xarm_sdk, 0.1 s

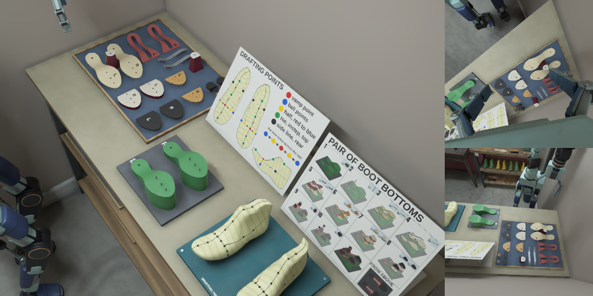R 442 167 361, 10 -2 -99, 6 100 -2, 138. Base. Camera 427 -1253 1323, 23 59 -77, 93 -36 1
arm.set_servo_cartesian([442.1, 167.5, 361.3, -178.9, 6.0, 176.8])
arm.set_gripper_position(850)
base.move(0.0, 0.0, 0.0)

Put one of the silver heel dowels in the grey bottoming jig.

arm.set_servo_cartesian([450.1, 159.5, 351.0, -178.7, 6.7, 176.5])
